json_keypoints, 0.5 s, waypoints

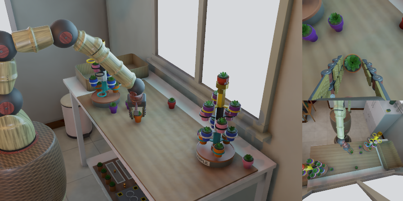R 630 -166 65, 39 33 -86, 63 -78 -1, 47. Base. Camera -471 -1129 992, 68 54 -50, 61 -79 -2
{"arm": {"points": [582.8, -205.9, 167.6, 608.8, -140.6, 64.8, 650.8, -192.2, 64.2]}, "base": [0.0, 0.0, 0.000]}

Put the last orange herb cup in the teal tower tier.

{"arm": {"points": [571.6, -129.6, 245.6, 605.3, -62.5, 146.7, 644.9, -112.4, 146.9]}, "base": [-0.2, -0.2, 0.000]}
